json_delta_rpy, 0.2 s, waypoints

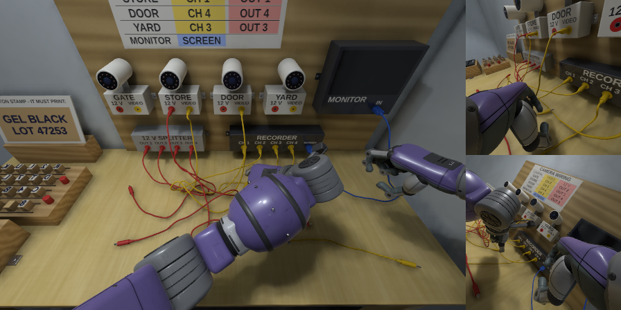R 462 -309 183, 38 20 -90, 79 43 43, 12, tips 17 28 107, 17 67 108, 6 43 74, -10 40 66. L 543 -94 70, 40 -14 -90, -37 -93 -1, 13, tips 17 -27 106, 17 -67 108, 6 -43 74, -10 -40 66. Base. Head 0 43. Camera 177 -1 515, 74 0 -68, 0 -100 0

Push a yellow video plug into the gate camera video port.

{"right": {"position": {"x": -0.1, "y": 0.6, "z": -0.1}, "rotation": {"roll": 0.1, "pitch": 0.0, "yaw": 0.0}, "thumb": {"thumb_x": 0.4, "thumb_y": -0.4, "thumb_z": 0.0}, "index": {"index_x": 0.0, "index_y": 0.1, "index_z": -0.1}, "middle": {"middle_x": 0.0, "middle_y": 0.0, "middle_z": 0.1}, "ring": {"ring_x": 0.0, "ring_y": 0.2, "ring_z": -0.1}}, "left": {"position": {"x": 0.6, "y": -2.3, "z": -17.1}, "rotation": {"roll": -0.9, "pitch": 0.7, "yaw": 0.4}, "index": {"index_x": -0.5, "index_y": 0.0, "index_z": -0.3}, "middle": {"middle_x": 0.0, "middle_y": 0.2, "middle_z": 0.0}, "ring": {"ring_x": 0.0, "ring_y": 0.0, "ring_z": 0.1}}, "base": {"forward": 0.0, "left": 0.1, "turn_left": 0.0}}
